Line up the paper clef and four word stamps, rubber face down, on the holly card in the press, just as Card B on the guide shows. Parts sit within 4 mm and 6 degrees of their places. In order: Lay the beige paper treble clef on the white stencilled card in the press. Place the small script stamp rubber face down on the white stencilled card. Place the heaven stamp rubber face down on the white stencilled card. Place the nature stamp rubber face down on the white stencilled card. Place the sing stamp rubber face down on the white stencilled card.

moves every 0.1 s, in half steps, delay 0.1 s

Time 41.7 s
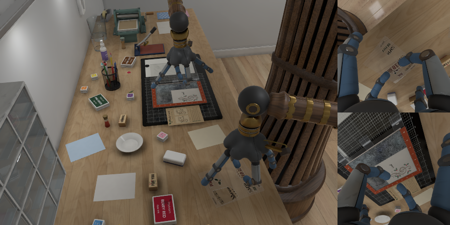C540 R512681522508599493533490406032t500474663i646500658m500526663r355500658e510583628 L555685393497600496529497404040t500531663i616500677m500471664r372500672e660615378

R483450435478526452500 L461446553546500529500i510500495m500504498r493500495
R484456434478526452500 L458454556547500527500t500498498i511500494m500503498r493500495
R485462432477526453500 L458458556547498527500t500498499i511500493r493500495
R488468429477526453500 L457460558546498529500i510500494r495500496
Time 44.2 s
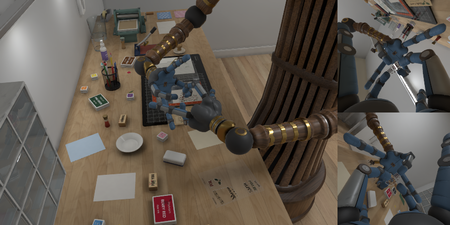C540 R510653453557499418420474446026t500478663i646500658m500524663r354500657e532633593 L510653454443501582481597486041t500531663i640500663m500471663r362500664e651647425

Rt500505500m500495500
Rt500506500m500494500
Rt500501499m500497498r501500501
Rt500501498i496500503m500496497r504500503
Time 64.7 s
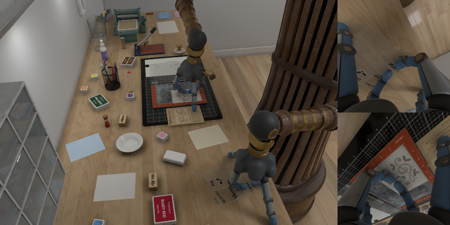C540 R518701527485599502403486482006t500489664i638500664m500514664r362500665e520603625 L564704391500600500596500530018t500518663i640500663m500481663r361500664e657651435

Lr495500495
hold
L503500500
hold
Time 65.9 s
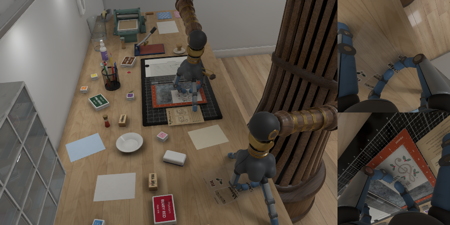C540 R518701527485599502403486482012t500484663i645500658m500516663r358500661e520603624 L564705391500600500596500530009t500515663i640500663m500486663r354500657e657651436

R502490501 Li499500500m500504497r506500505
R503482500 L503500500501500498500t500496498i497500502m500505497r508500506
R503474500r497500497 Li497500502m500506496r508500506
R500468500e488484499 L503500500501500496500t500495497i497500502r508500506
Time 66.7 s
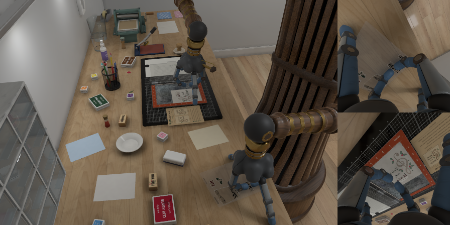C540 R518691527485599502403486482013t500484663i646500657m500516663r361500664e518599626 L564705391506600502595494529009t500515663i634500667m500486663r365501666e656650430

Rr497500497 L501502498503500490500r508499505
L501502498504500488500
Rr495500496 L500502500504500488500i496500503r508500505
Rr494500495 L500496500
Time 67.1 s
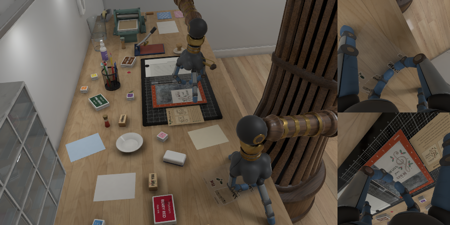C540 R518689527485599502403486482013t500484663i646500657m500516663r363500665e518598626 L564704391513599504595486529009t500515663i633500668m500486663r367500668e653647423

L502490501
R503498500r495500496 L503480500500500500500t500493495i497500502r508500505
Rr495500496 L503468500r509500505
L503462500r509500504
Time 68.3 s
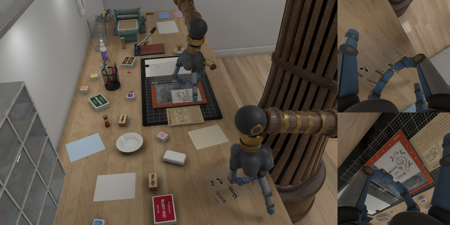C540 R518689527485599503403486482013t500484663i646500657m500516663r354500657e518598626 L564695391516599505594483529009t500515663i624500674m500486663r385500677e652643415

R502454484488502486500t500490500m500510500 L486452509512504514500t500496496i498500501m501505496e506490475
R495442469478504476500t500485500m500515500 L475438521521506525500t500496497i500500499m501504497r498500499e519484467
R492440454469506467500t500486501m500515501 L464436536530506537500t500497498i502500498m500503498r494500497e530480463
R484444444464508464500 L458438544532508541500t500498498i504500497m500503498r490500495e538478461
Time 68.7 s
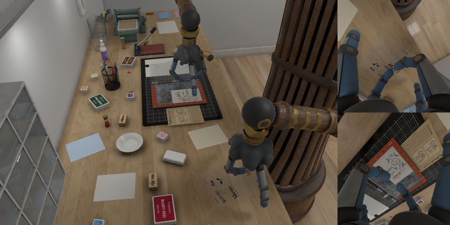C540 R517679521499600491401497486035t500472663i646500657m500527662r354500657e519595630 L559684395502599516597494524009t500515663i622500675m500486663r384500676e654641411

R482452437463508463500 L456444550534508542500t500498499i507500496m500502499r488500494e537484470
R480458433462506460500 L454450553535508543500t500499499i508500495r488500494e524502501
R479464430461506462500 L451456556535508543500i509500495r490500494e509518532
R479468427463508463500 L448460561535508543500i508500495r492500495
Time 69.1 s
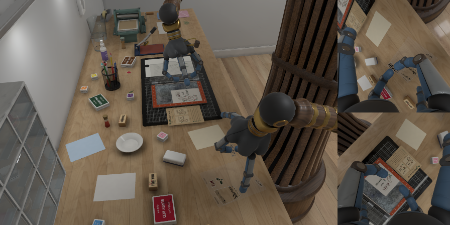C540 R514669507525590464403522488049t500466664i646500657m500534664r354500657e523597633 L548672407475588540596519520009t500515663i629500670m500485663r370500670e661639406

R480470426463508463500 L448462561534508542500i506500496m500501499r494500496
R483472425463506463500 L447466562534508542500i504500497r495500496
R484474424463506463500 L447468565534508542500i504500497r496500497
R485478422463508463500 L447472565534506542500r497500497
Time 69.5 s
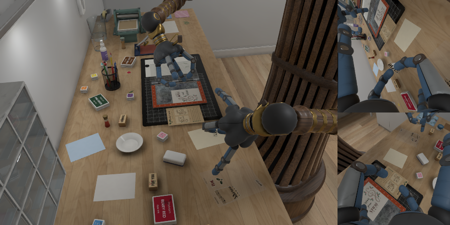C540 R510661489546566441412545483050t500466664i646500657m500535664r354500657e526608625 L535663421455564561588542521009t500514662i637500665m500485663r363500665e660645417

R489480420463508463500 L446474567534506542500i503500498r497500498
R492482420463508463500 L445476568534508542500
R496486418464508464500 L445478571532508541500i502500499
R503488415464508464500e525560412 L444480573530506540500i502500498
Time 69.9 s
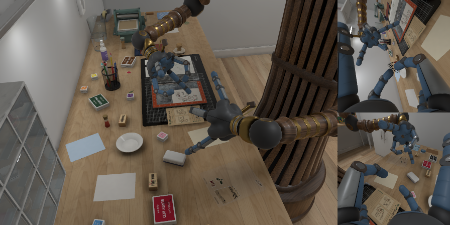C540 R507656471556532424427563472050t500466664i646500657m500535664r354500657e531624610 L522656437444531577574561529009t500514662i641500662m500485663r359500662e655649427

R510490416466508465500e525554412 L444484573530506537500
R515494432476506475500 L456492560523504529500r499500499
R520498453486504485500 L471496543514500518500
R515498476 L487496525507498508500
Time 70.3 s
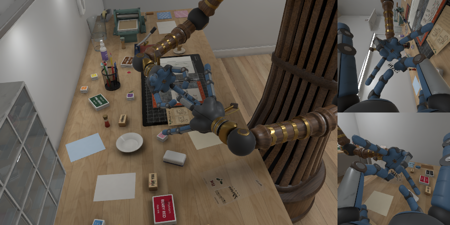C540 R509653455557503418441571461050t500466664i646500657m500535664r354500657e536635592 L511653451444503583560571538009t500514662i639500664m500485663r359500662e648649430

R508498493498502499500
hold
R503500500 L503500500
hold
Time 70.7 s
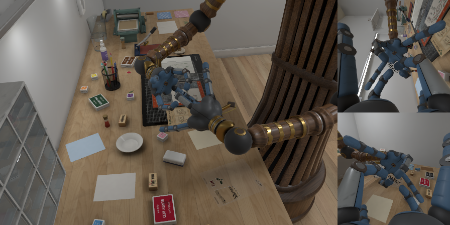C540 R510653453557500418442571460050t500466664i646500657m500535664r354500657e537637589 L509652453443500582558571540009t500514662i639500664m500485663r359500661e647649432

hold
R502496501499500502500t500505499m500495499
R500492503
hold
Rm500495500
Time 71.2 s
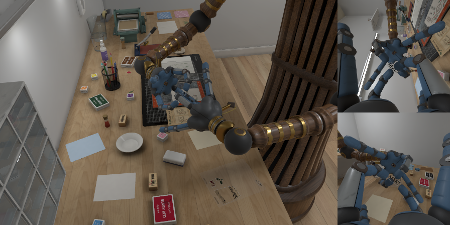C540 R510653453557500418441570460045t500468663i646500657m500533663r354500657e537637590 L509653453443500582558571540009t500514662i639500664m500485663r359500661e647649432

Rm500495500
Rt500497500m500495500
Rt500500499i498500502m500496498r502500502
Ri496500503r505500504
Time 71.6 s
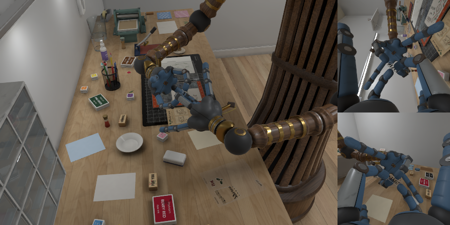C540 R510652453557500418441570460037t500470663i646500657m500527663r354500657e537637590 L509653453443500582558571540009t500514662i639500664m500485663r359500661e647649432

Ri495500504m500498499r506500505
Ri495500504r505500504 Lt500500501i504500496m500502499
Rr504500503
Ri497500503
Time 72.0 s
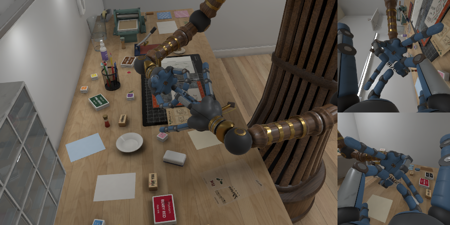C540 R510652453557500418441570460036t500469662i641500661m500525662r359500662e537637590 L509653453443500582558571540009t500514663i639500664m500485663r359500661e647649432

Ri497500503r503500502 Lt500500499
hold
Lt500499499
hold
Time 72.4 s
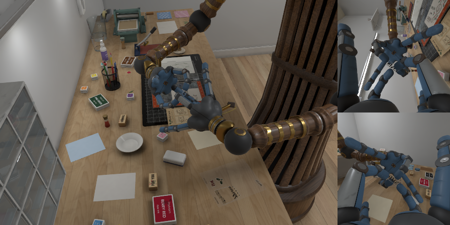C540 R510652453557500418441570460036t500469662i638500664m500525662r363500664e537637590 L509653453443500582558571540009t500515663i638500665m500486663r359500661e647649432

R502496501
Ri499500500
hold
hold
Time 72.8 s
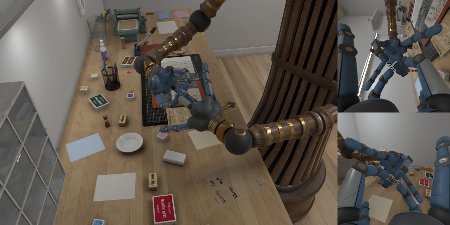C540 R509652453557500418441570460036t500469662i637500665m500525662r363500665e537637590 L509653453443500582558571540009t500515663i638500665m500486663r359500661e647649432

R503500500 Li503500498m500501500
Rt500501500 L504500501t500501500i501500500m500501500
Rm500498499 Lm500499500
R502498504 L504498498t500502500m500498500
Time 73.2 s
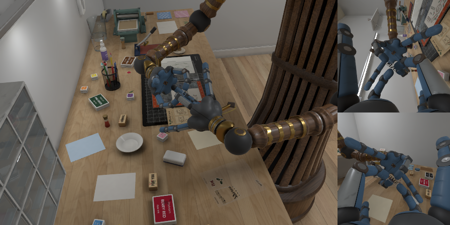C540 R509652453557500418441570460036t500469662i636500665m500525662r363500665e537637590 L510653453443500582558571540009t500515663i639500664m500486663r359500661e647650432

R495500524507504500500 L513496485494500498500t500503500m500497500
R487502545516510499500e506486552 L524494471486498495500t500506500i503500497m500493500r498500499
R489504562526516499500e498466590 L532492464479496492500t500506500i506500495m500493500r497500498
R498510570534520498500e497452609 L534490463473494490500r497500497
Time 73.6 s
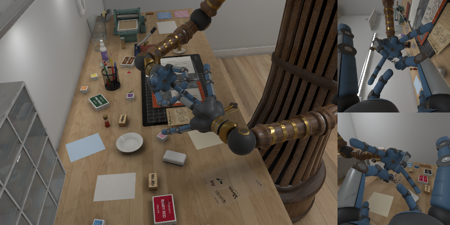C540 R508653458553505416440573466036t500469663i636500665m500525662r363500665e539636595 L512653450443505582559572537016t500518663i637500665m500483663r358500661e649650432

R503516577540522500500e504446612 L536488462468492489500i505500496m500497500r498500498
R509520579546526499500e506434614 L537488460463492486500t500501500i505500495
R515522581548528498500e497418612 L537488460460492483500r495500496
R520526581548528498500e487402602 L537488460459492485500i504500496
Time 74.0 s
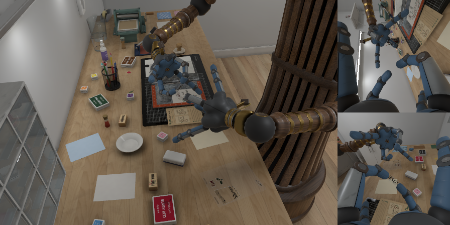C540 R507657474538530412438579501036t500469663i636500665m500525662r363500665e540624621 L519651441439529574564573523025t500523663i642500661m500477663r358500661e654651434

R520528577548528498500e476396584 L536490464459490485500i503500497r496500497e514494481
R521526573546526499500 L533490469462490484500i503500497r499500499e512494477
R523526567544524498500 L530492473465492484500e506494475
R523528564544526498500e481442526 L527494473463492486500i503500497
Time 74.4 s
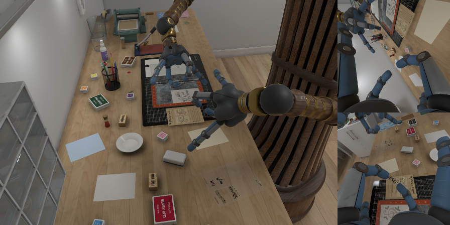C540 R511665492520560422444572541036t500469663i636500665m500525662r363500665e537602641 L526650432439557556571570506026t500523663i640500663m500477663r353500657e657650432

R524532562547526497500e494472515 L527496473462492484500i503500497
R527536565548528498500e498492503 L529498474460492483500i503500497
R526540566551530498500e496508492 L529500477459490482500
R524544565551530498500e500530480 L527504477457490484500i505500496
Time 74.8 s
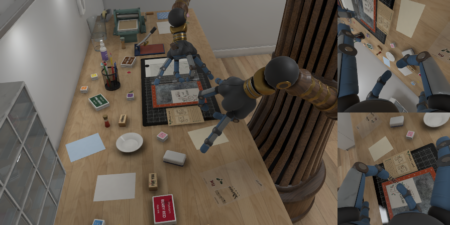C540 R515672505509580440455557569036t500469663i636500665m500525662r363500665e536594645 L532650426443574536578562494026t500523663i638500665m500477663r356500659e658649427

R525548561551530498500e495544466 L525508479457490484500i506500495
R524556555551530498500e478544452 L524516481459490482500
R523562547551530498500e468546439 L520524483460490483500i505500496
R516556532541522498500e487556441 L514530488469492487500i505500496
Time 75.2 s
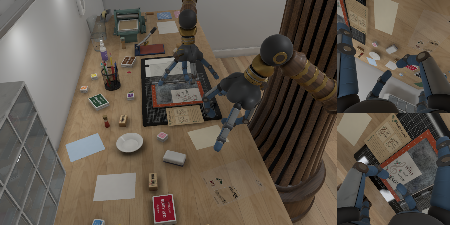C540 R520684522500597476478523595036t500469663i636500665m500525662r363500665e536601640 L538653420453589501587546482026t500523663i640500663m500477663r356500659e658647422

R511546516528512499500e513562455 L509530494480496493500i505500496
R508528506516506499500e516542472 L507518500491498496500i503500497
hold
Li502500498
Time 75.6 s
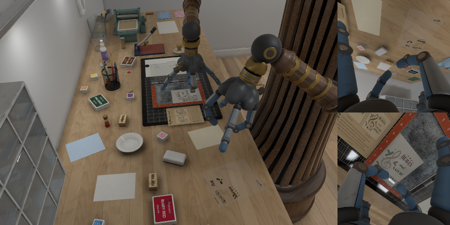C540 R522694527500600497490503599036t500469663i636500665m500525662r363500665e537612632 L540658417459590485590537478026t500523663i644500659m500477663r356500659e659646421

hold
R503498500500500500500
hold
R502506501
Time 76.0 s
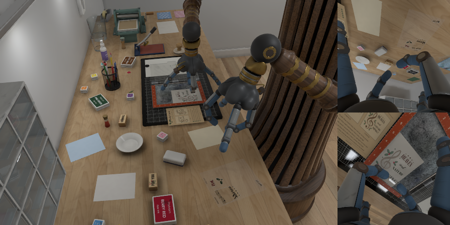C540 R522694527500600498490502599036t500469663i636500665m500525662r363500665e537612631 L540658417460590485591536478026t500523663i646500658m500477663r356500659e659646421

R499518504500502500500
R501526506499504502500
R502528504
R502524501
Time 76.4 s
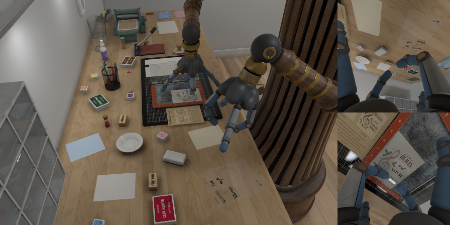C540 R522698528500600498492502600036t500469663i636500665m500525662r363500665e538613632 L540658417460590485591537478026t500523663i646500658m500477663r356500659e658646421

R503514500
R503506500
hold
hold
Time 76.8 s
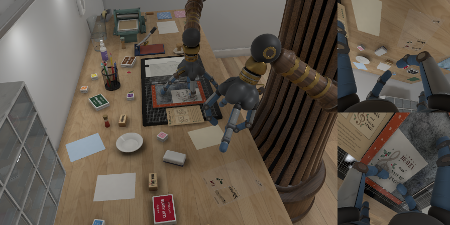C540 R522702528499600497492502600036t500469663i636500665m500525662r363500665e539614631 L540658417460590485591537478026t500523663i646500658m500477663r356500659e658646421

Rm500499500
R503502500
Rt500499500m500501500
R501498498
R501494498t500498500m500502500
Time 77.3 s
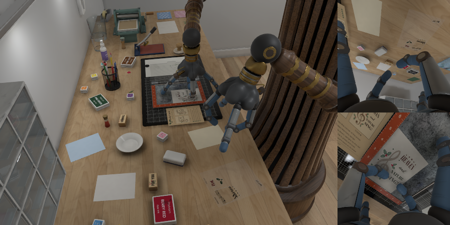C540 R522702528499600498492502600036t500469663i636500665m500525662r363500665e539614631 L540658417460590485591537478026t500523663i646500658m500477663r356500659e658646421

R503488500t500499500m500502500
R502480501t500501500i505500497m500504500r496500497
R502472501t500502500i507500495r493500495
R503466500i507500495r493500494e486490499
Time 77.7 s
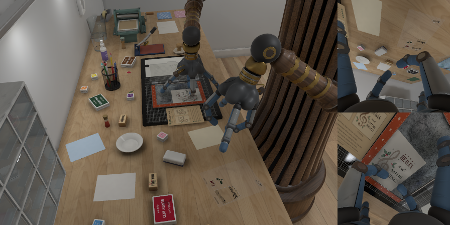C540 R522700528499600497492502600040t500468663i638500664m500527662r363500664e539614632 L540658417460590485591537478026t500523663i646500658m500477663r356500659e658646421

R503462500i504500496m500502501r495500496
R503462500i503500497
R503466500r498500498
R503478500i505500496
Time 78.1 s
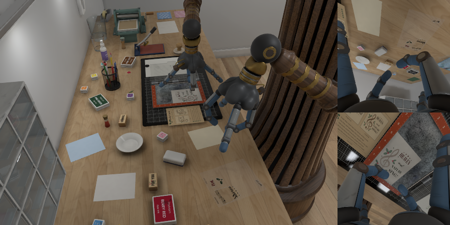C540 R522691528499600497492503600041t500470663i642500661m500530663r355500658e537612633 L540658417460590485591537478026t500523663i646500658m500477663r356500659e658647421

Ri505500496
hold
hold
hold
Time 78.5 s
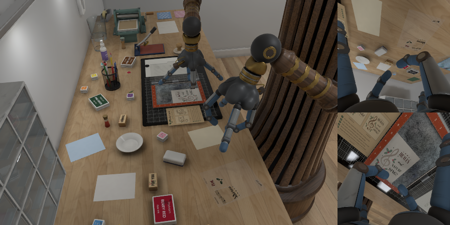C540 R522689528499600497492502600041t500470663i645500658m500530663r354500657e537611633 L540658417460590485591537478026t500523663i646500658m500477663r356500659e658647421

R495470494t500497500m500503500
R481438486t500494504m500508506
R455424467497500508500t500489512m500513514
R430424446494500515500t500486515m500517515e477522453
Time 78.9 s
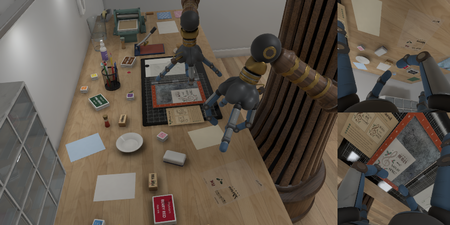C540 R520683527499600497492503600046t500467664i646500658m500533664r354500657e535610632 L540658417460590485591537478026t500523663i646500658m500477663r356500659e658647421

R414432434491500523500t500488511e479530447
R408446430487502528500t500493504e488536446
R405458427485500531500e496538448
R408468430483500533500
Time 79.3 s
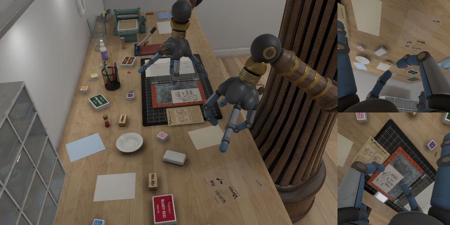C540 R498667511482598489491510599077t500452679i646500657m500549679r354500657e530616621 L540659417460590485591536478026t500523663i646500658m500477663r356500659e658647421

R429478445485500531500t500498501e507528468
R453486463487500525500e525536476
R476492482t500499501e522526487
R494496495497500508500
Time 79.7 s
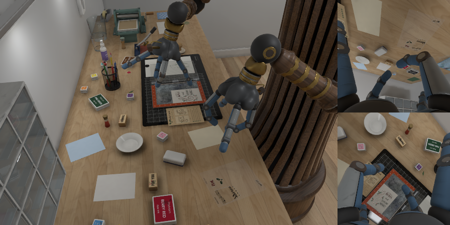C540 R484663501465592480489517598080t500450679i646500657m500549679r354500657e532623614 L540658417460590485591537478026t500523663i646500658m500477663r356500659e658647421

hold
hold
hold
hold
R511506508t500507496m500494497e521516498
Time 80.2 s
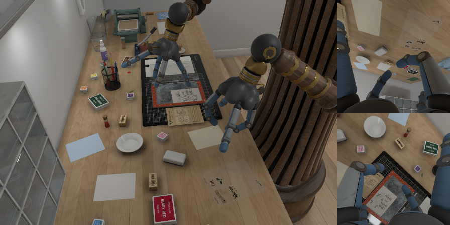C540 R483663501463591479488518598080t500450679i646500657m500549679r354500657e533624613 L540658417460590485591537478026t500523663i646500658m500477663r356500659e658647421

R521512518501500498500t500512490m500488489e532520507
R531516525504500495500t500511489e525508513
R537520530506500492500t500509489m500489487e517500517
R538524533507500490500t500511492m500489492e514498518
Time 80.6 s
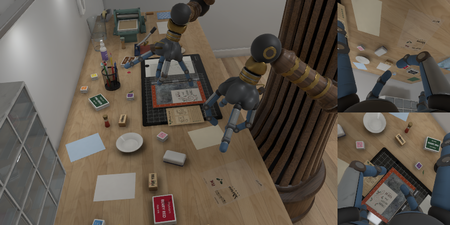C540 R487666504465591480488517598058t500461671i646500657m500539670r354500657e539626615 L540658417460590485591537478026t500523663i646500658m500477663r356500659e658647421

R538524533508500489500m500489495e511498516
R536524532509500487500m500490499e511498513
R536526532509500487500t500503500m500495500e509498512
R536528532509500487500t500503500m500495500e509498512
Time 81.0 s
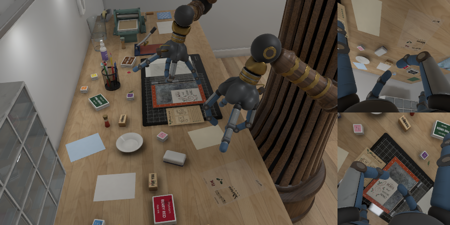C540 R495671511472595485490512599036t500472663i646500657m500527663r354500657e542626620 L540658417460590485591537478026t500523663i646500658m500477663r356500659e658647421

R535530530509500487500t500504500e509498512
R533532529509500487500t500504500e508498509
R531534528509498487500t500502499m500499499e507500508
R531536525508498486500t500502499i497500503m500497498r503500503e507500508
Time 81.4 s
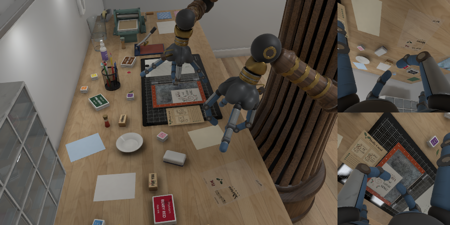C540 R503679518481598492490507599027t500476663i646500657m500522663r354500657e545625623 L540658417460590485591537478026t500523663i646500658m500477663r356500659e658646421

R529538524508500486500i499500500m500499499r500500501e506500505
R526542522508500489500t500502499i497500502m500497499r503500503
R521546518507500490500i496500503r507500506
R513538509505500494500t500501500i494500505
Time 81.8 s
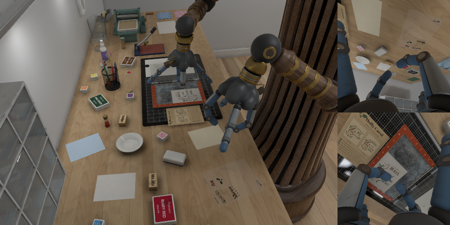C540 R509688524491600498490501599023t500478662i644500659m500521662r355500659e547625625 L540658417460590485591537478026t500523663i646500658m500477663r356500659e658646421

R506526505502500497500t500500501i503500498m500502501r497500497
R504512501i505500496
hold
hold
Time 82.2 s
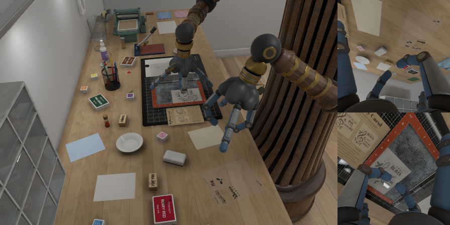C540 R511694525494600500490500599023t500478662i645500659m500520662r357500660e548626624 L540658417460590485591537478026t500523663i646500658m500477663r356500659e658646421

R502514501500500497500i502500498m500501501
R502528501500500493500
R500528500
R500522500
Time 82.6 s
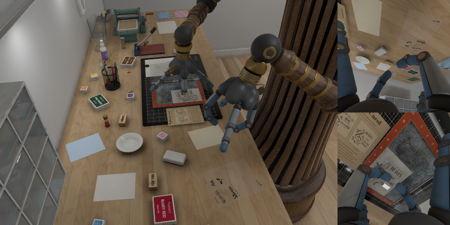C540 R511698526497600500490500599024t500478662i644500660m500522663r354500658e549626624 L540658417460590485591537478026t500523663i646500658m500477663r356500659e658646421

R502514501
R504508501
hold
hold
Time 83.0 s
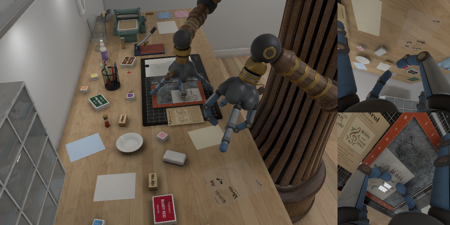C540 R511701526497600500490500599024t500478662i644500660m500522663r354500657e549627623 L540658417460590485591537478026t500523663i646500658m500477663r356500659e658646421

hold
R502498497
R502498494
R502498494
hold
